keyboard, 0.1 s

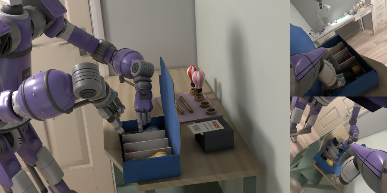R -120 545 1102, 42 91 6, -14 0 99, 18, tips 15 24 125, 15 70 126, 6 43 74, -10 40 66. L -84 743 1480, -10 99 -7, -9 6 99, 19, tips 16 -23 124, 15 -69 125, 7 -45 65, -10 -42 57. Base. Camera 815, -3 39 92, 100 9 0

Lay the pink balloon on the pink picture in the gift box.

R> x1 L> d2 r8 w4 l1 middle 0 -1 2 ring 0 0 1
